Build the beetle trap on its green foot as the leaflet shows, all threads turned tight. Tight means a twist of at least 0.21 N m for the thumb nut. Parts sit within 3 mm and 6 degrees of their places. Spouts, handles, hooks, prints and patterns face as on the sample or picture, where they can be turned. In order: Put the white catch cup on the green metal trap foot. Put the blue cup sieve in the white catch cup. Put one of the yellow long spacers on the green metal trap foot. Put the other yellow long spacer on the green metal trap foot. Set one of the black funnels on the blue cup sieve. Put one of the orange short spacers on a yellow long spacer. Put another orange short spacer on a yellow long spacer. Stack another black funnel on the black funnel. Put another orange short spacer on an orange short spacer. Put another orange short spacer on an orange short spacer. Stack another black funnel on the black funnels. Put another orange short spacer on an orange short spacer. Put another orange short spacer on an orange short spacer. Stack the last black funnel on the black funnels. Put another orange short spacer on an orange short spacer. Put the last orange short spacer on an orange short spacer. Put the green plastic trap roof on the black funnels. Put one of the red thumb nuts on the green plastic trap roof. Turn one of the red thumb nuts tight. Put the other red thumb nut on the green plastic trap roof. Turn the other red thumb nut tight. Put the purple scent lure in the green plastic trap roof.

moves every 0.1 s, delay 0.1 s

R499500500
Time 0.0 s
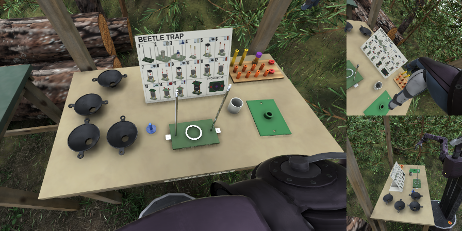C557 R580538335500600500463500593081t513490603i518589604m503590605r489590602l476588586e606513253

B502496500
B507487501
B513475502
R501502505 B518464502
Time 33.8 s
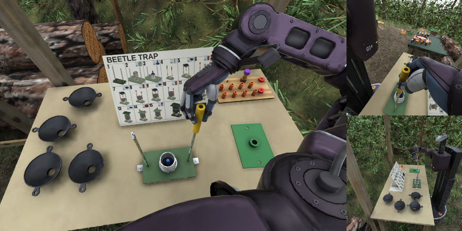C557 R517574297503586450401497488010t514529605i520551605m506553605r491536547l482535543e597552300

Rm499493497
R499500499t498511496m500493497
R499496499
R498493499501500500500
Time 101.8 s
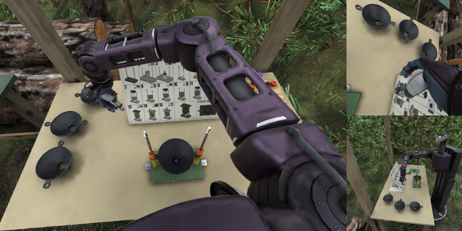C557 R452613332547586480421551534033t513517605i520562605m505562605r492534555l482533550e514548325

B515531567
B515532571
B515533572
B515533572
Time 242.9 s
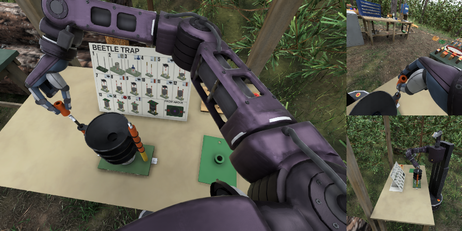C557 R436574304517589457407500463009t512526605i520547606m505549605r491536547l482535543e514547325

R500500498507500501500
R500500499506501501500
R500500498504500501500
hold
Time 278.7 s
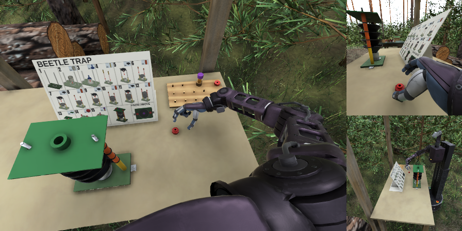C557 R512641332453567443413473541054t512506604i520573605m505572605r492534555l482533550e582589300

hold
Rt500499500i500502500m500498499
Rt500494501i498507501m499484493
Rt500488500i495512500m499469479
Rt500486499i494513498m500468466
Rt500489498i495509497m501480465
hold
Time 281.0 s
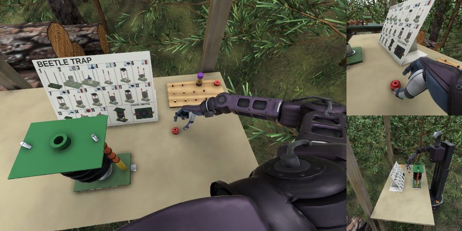C557 R509645334453579460433498574020t513516604i513562605m505536562r492534555l482533550e590578299

hold
hold
Rt500499500
hold
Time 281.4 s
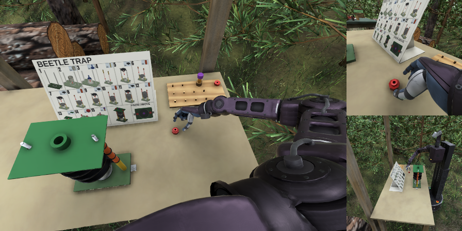C557 R509647334454580461435499576030t513510604i512568606m505537563r492534556l482533551e590578300

R497503498500499500500t500506500i500495500
R492510495500497499500
R489516493500497499500i500495500
R488518492t500504500i500494500e490510504
R491514493500499500500t500504500i500494500
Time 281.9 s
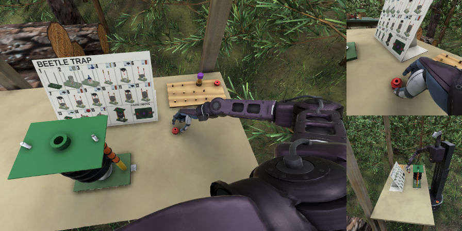C557 R506651333455580460433500574022t513515604i512564606m505537563r492534556l482533551e586582301

Rt500504500i500494500
Rt499504500i500494500
Rt499504500i500493500
Rt499505500i500493500
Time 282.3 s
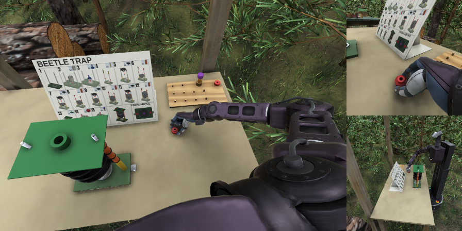C557 R505653332455580460433500574017t513518605i513559606m505537563r492534556l482533551e585583301

R500502498t500504499i501494498m500500499r500500499l500500499
R500498498t500509498i501490497m500500497r500500498l500500498
R500491498t500511497i501488496r500500497l501500498
R499483500501499498500t500509498i501490498m500500497l501500498
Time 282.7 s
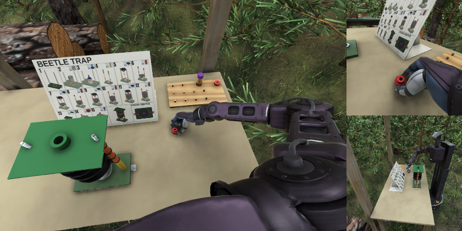C557 R505653331456580459432500574015t513519605i513557606m505537561r492534555l482533549e586582301

R499480499503497496500t500506499i501494499m500500497r500500498l501500498
R500483499508494493500i501495499r500500498l500500498
R501490498513490490500m500500497r500500498l500500498
R502496497519486487500t501507499i501493498r500500498
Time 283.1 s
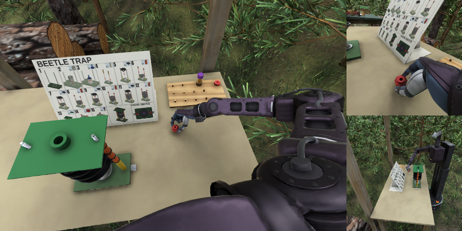C557 R505646331464586463428499570015t513519605i513557606m505537558r492534552l482533547e587574305

R504498496524484485500t501505499i501494499m500500498r500501498l500501499
R507498496528483485500
R509499497530483486500i500495499
R510499497530482487500m500500501
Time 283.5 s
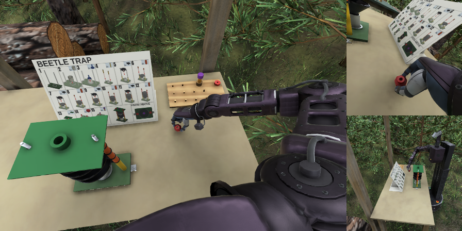C557 R508646331487599489414495551016t513519605i513557606m505537556r492535550l482534546e589572304

R510500497530482487500r499500500
R510501497531482487500
R510502496531483488500
R509503496531482490500
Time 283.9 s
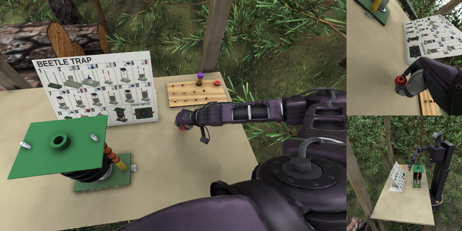C557 R513646331502596529404494526016t513519604i512557606m505537557r491534550l482534546e592575299

R508505496532482492500
R506507497530483495500
R504507498527485497500
R502506498521488499500
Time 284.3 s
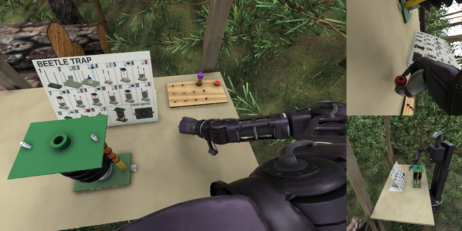C557 R516648331499575566400498501016t513519604i512557606m505537557r491534550l482534546e595579292

R501504499515491499500
R500502499509495499500
R500501500504498500500
hold
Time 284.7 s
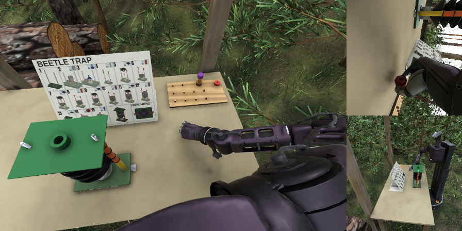C557 R517649331492562578400500490016t513519604i512557606m505537557r491534550l482534546e596582289

hold
hold
R499503500
R499506500
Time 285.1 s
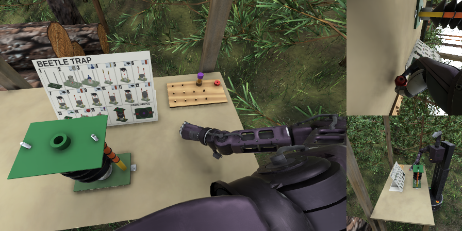C557 R517649331492562578400499490016t513519604i512557606m505537557r491534550l482534546e596582288

R499507500
R499505499
R499502498
R500501496
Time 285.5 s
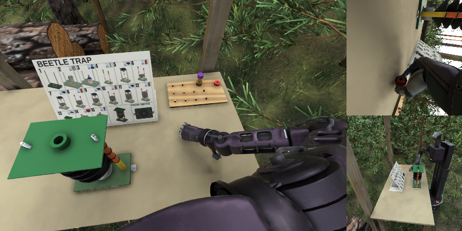C557 R517651331492562578400499490016t513519604i512557606m505537557r491534550l482534546e595584288

R500501495
R500501495
R500501495t500506499i501493498
R500501495t501507499i502492498m500500499
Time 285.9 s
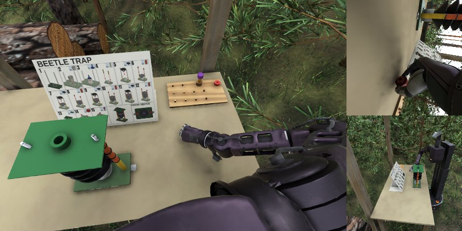C557 R517652329492562578400499490015t513519604i512558606m505537557r491534550l482534546e596584287

R500501495t501505499i501494499e500498502
R500501495e500498502
R499500496m500500501e500499500
R499501496
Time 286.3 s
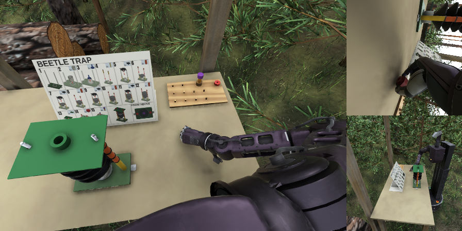C557 R517652328492562578400499490015t513519604i512557606m505537556r491534550l482534546e596583287

hold
hold
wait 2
R500500498
R500500497
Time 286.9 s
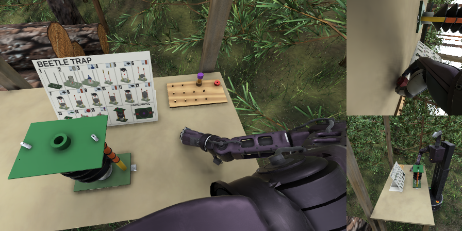C557 R517652327492562578400499490015t513519604i512557606m505537557r491534550l482534546e596584287

R500501496
R499501497
R499500498
R499500499
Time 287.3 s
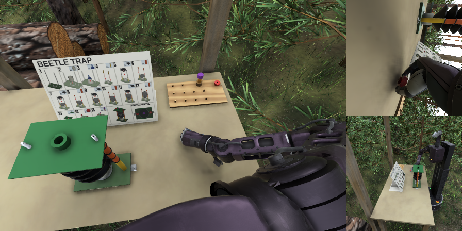C557 R517653326492562578400499490015t513519604i512557606m505537557r491534550l482534546e596584287

hold
hold
hold
hold
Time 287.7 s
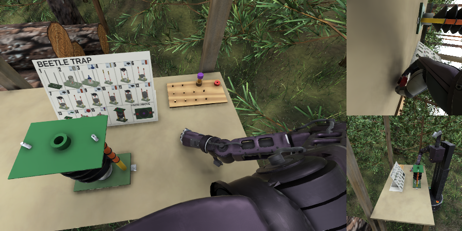C557 R517653326492562578400499490015t513519604i512557606m505537557r491534550l482534546e596584287

hold
R500501500
hold
hold
R499500500t502506499i501493498
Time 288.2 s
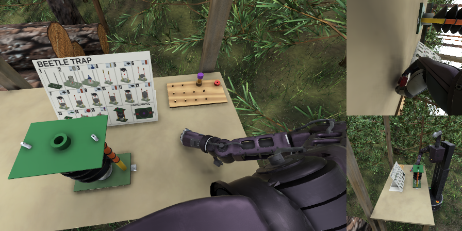C557 R518653326492562578400499490015t513519604i512558606m505537557r491534550l482534546e596584287

Rt502507499i501492498m500500499
Rt501503499i501496499
Rt499500500i500500501m500500501
Rt500498500i500503500m500500501
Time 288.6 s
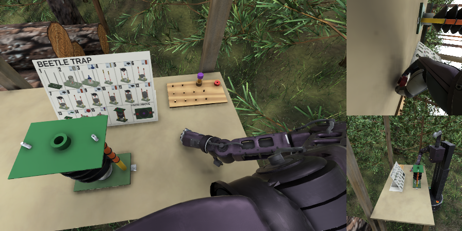C557 R517653326492562578400499490016t513519604i512557605m505537556r491534550l482534546e596584287

Rt500496500i500504500
Rt500489500i500512499m500500501r500500501l500500501
Rt500487500i500514499m500500503r500499503
Rt500491500i500511500m500500504r500499504
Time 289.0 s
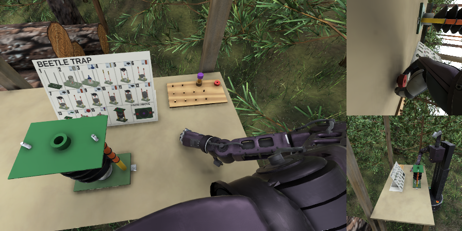C557 R517653326492562578400499490026t512512604i512565606m505537557r491534551l482534546e596584287

Ri500505500m500500504r500500504l500500501
Ri500501500r500500502l500500501
Rr500500502l500500501
Rl500500501
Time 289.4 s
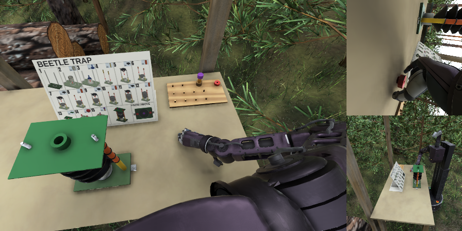C557 R517653326492562578400499490037t513506604i512573605m505537562r491533556l481534548e596584287

Rl500500501
hold
Rl501499502
R500496498498500499500
R500490495495500499500
R500483495489500499500
R499480498482500498500
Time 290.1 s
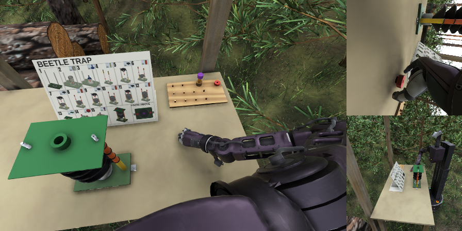C557 R518651324493565575400500490037t513506604i512573605m505537562r491533556l482533550e597580288

R499480502477500497500
R498482506475500497500
R498485507476500498500
R498489506481500498500
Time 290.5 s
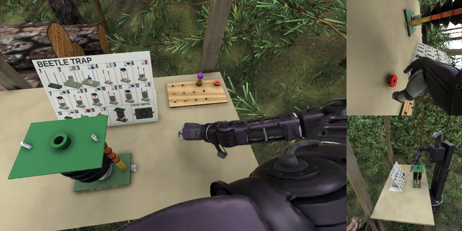C557 R518644325495585552400501490037t513506604i512573605m505537562r491533556l482533550e597568296

R499492504487500499500
R499496502
hold
R499500499499500500500
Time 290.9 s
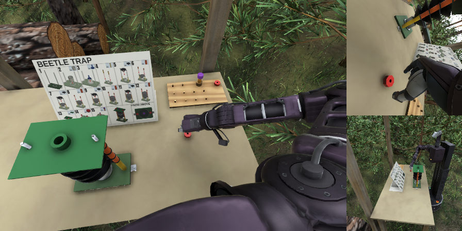C557 R518641326496592539401500490037t513506604i512573605m505537562r491533556l482533550e596565299

hold
hold
hold
Ri501501500m500500501
Rt500496501i502505501m499501512
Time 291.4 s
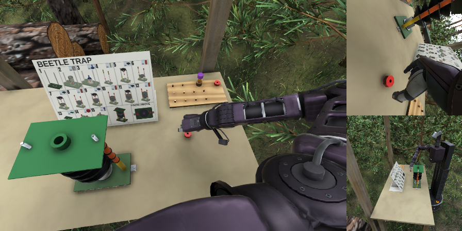C557 R517642326496592538401500490037t513506604i512573605m505537562r491533556l482533550e596564299

Rt500490500i505511500m498514531
Rt500486499i505513499m499534540
Rt500488498i506510498m500546530
Ri503506499m501535514
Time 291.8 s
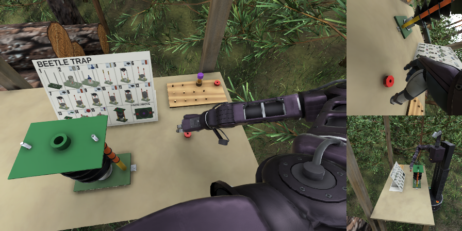C557 R517642326496592538401500490070t512493604i518586605m504564603r491533556l482533550e596564299

Rm501524502
Rm501512500
hold
hold
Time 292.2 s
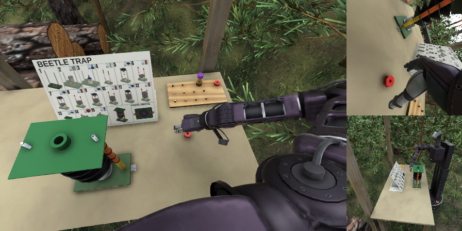C557 R517642326496592538401500490081t512490603i520589604m505589605r491533556l482533550e596564299

hold
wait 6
R499500500497503499500t500514502i500493501m500492500
R499499500494506499500t500516502i500489501m500488500
R499499501488512500500t500514501i500487500m500488500
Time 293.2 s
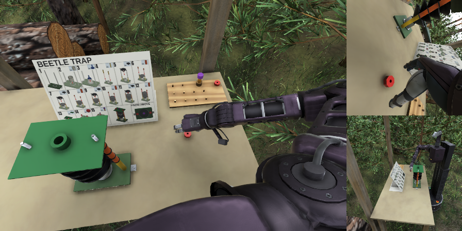C557 R518642326498594535400500494071t512499605i519582606m505583605r491533556l482533550e595564300

R498500502482517501500t500504500i500490500m500490500
R499502503479520502500t500502500i500496500m500495500
R499503503480520502500t500504500i500498500m500498500
R500503502485515502500t500511500i500497500m500497500r500501498l500500499
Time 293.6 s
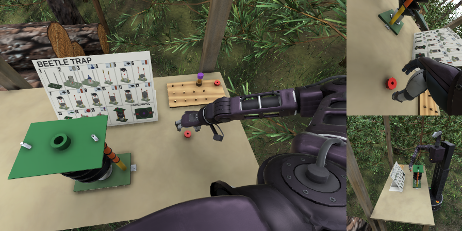C557 R518642326502600509402500519056t513505605i519574605m505574605r491533556l482533550e594564302

R499502501490510502500t500504500i500498500r500500499l501500500
R499501500495505501500t500498500i501500500m500499500r501500500l500500501
Rr500500501l500500501
hold
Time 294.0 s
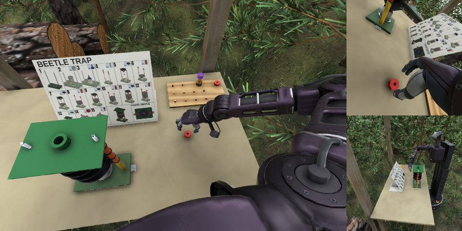C557 R517643326500600500404500528052t512508605i520572605m505572605r492534555l482533550e593564302

hold
hold
R500505499t500504500i500495500m500495500
R500510499
R500517499i500495500m500495500
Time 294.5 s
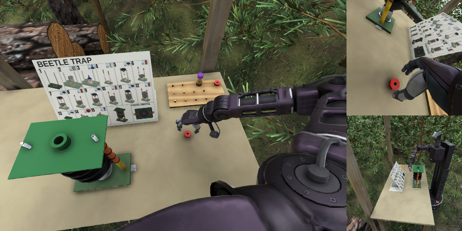C557 R518645326500600500404500528048t512509605i520569605m505569605r491534556l482533550e593565303

R500521499t500504500i500495500m500495500
R500519499t500504500i500495500m500495500
R499515499t500504500i500495500m500495500
R499508499t500504500i500495500m500495500
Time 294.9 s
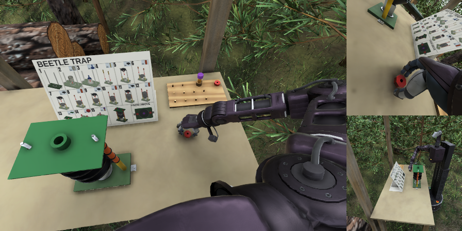C557 R518652326500600500404500528038t513513605i520564605m505564605r491534556l482533550e591569303

Rt500504500i500495500m500495500
Rt500505500i500495500m500495500
Rt500505500i500495500m500495500
Rt500505500i500495500m500495500
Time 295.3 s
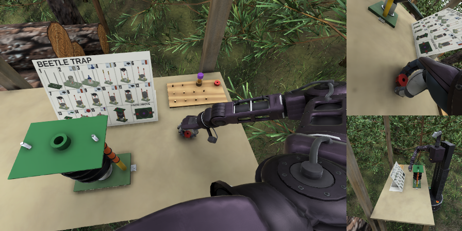C557 R518653326500600500404500528028t513518605i520558605m505558605r491534556l482533550e590570303

Rt500501500i500499500m500495500
Rt501511497i499495498m500496498r500500499l500500499
R499498500t502523493i498490497m500492496r500500497l500500498
R499492500t502528490i498488496m500490495l501500498
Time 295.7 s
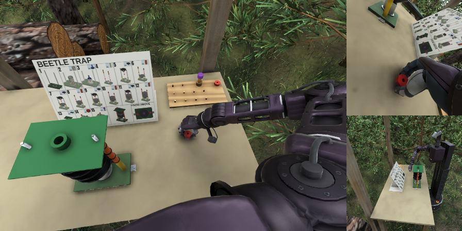C557 R518653326500600500404500528024t513520604i520557605m505556605r492534555l482533550e590569303

R499483499t501521493i498490497m500491496l501500498
R497469498500499501500t501519494r500500498l501501498
R493456495i498489497r500500498
R485446491500497500500i499489497r500500498l500500498
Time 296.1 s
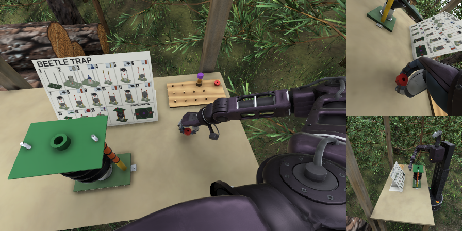C557 R517642326499600500404499527023t513520604i520557605m505556605r492534552l482534547e593564302

R478441487500495499500t502522493i499488496m499490496r500500498l500500498e503479503
R474439485500493500500t502525492i499486496m499489496r500500498
R473439484500493500500t503528490i498485496m499487495r500500498l500500498
R473439483499493500500r500501498
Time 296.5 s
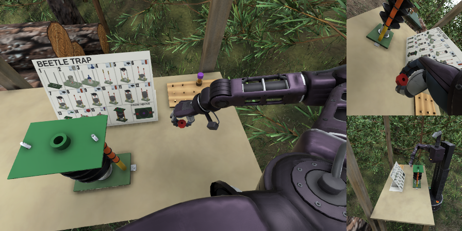C557 R508617320500600501402500519023t513521604i521557605m504555605r492534550l482534545e593557304

R473439484499493500500i497485495l500501498
R473439484500493500500
R473440484500493500500
R472441483500493500500m501488495r500501499l500501499
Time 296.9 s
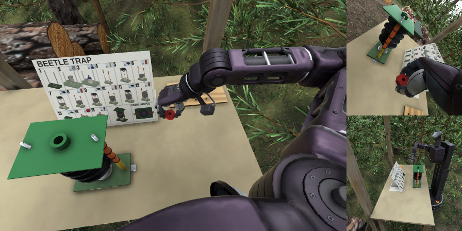C557 R497593314500600501400500510022t513521604i520556605m504555605r492535548l482535543e587550311

R469443482500493500500e469471522
R462452478499493500500e459469524
R454463473499492500500
R446482469500492500500
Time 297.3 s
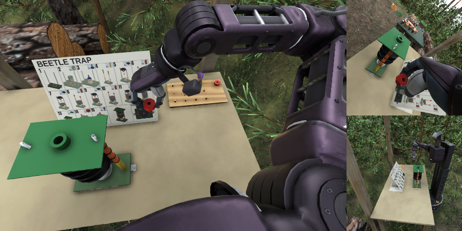C557 R483573306500600500400500500023t513521604i520556605m505555605r492535547l482535543e570538321

R443498467500493500500
R446508468500494500500
R451510471500494501500
R464509479500496501500
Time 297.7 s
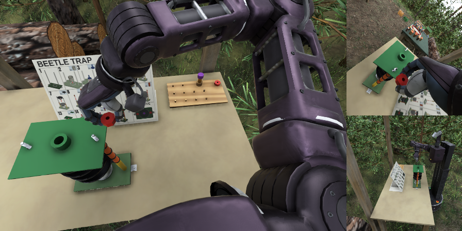C557 R462574293501600500400501490023t513521604i520556605m505555605r492535547l482535543e543535328

R477506486500497501500e474499501
R490503493
Rt501520494i499489497m500492497r500501499
Ri499490497m500493497
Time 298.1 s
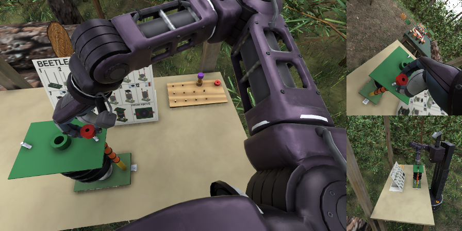C557 R456576290500600500401500488023t513520604i520556605m505555605r492536547l482535543e536535328

hold
R499500499
R499501499500494500500
R499501499500484500500
